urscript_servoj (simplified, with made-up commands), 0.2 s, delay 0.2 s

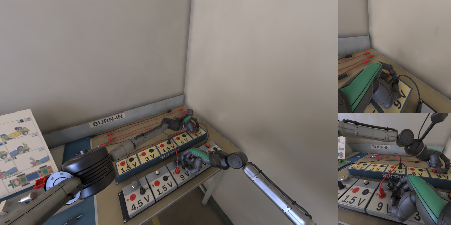R joints 9 37 -24 112 67 -51 9, 420 -65 31, -20 58 -79, 91 41 8, 5, tips 18 31 107, 19 57 109, 6 45 63, -10 44 56, -22 42 51. L joints 63 0 -69 45 70 -24 41, 637 -165 53, -6 -73 -68, -100 10 -1, 1, tips 19 -35 107, 23 -56 109, 7 -45 62, -10 -44 55, -22 -42 50. Torso joints 272. Base. Head 0 31. Camera 133 0 541, 80 0 -59, 0 -100 0
right: servoj([0.1549, 0.6488, -0.4113, 1.9462, 1.1674, -0.8878, 0.1567])
right: rq_move(242)
right: set_thumb([0.018, 0.031, 0.107])
right: set_index([0.019, 0.057, 0.109])
right: set_middle([0.006, 0.045, 0.063])
right: set_ring([-0.010, 0.044, 0.056])
right: set_little([-0.022, 0.042, 0.051])
left: servoj([1.1080, -0.0010, -1.2086, 0.7768, 1.2177, -0.4152, 0.7190])
left: rq_move(252)
left: set_thumb([0.019, -0.035, 0.107])
left: set_index([0.023, -0.056, 0.109])
left: set_middle([0.007, -0.045, 0.062])
left: set_ring([-0.010, -0.044, 0.055])
left: set_little([-0.022, -0.042, 0.050])
set_torso([0.272])
set_base([0.000, 0.000, 0.0000])
set_head([0.0009, 0.5399])

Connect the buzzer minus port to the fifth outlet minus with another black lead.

right: servoj([0.1556, 0.6504, -0.4100, 1.9511, 1.1675, -0.8901, 0.1611])
right: rq_move(209)
right: set_thumb([0.018, 0.025, 0.106])
right: set_index([0.017, 0.069, 0.108])
right: set_middle([0.006, 0.043, 0.070])
right: set_ring([-0.010, 0.042, 0.060])
right: set_little([-0.021, 0.039, 0.055])
left: servoj([1.1079, -0.0028, -1.2075, 0.7739, 1.2213, -0.4129, 0.7125])
left: rq_move(255)
left: set_thumb([0.019, -0.050, 0.098])
left: set_index([0.021, -0.041, 0.099])
left: set_middle([0.007, -0.045, 0.061])
left: set_little([-0.022, -0.042, 0.051])
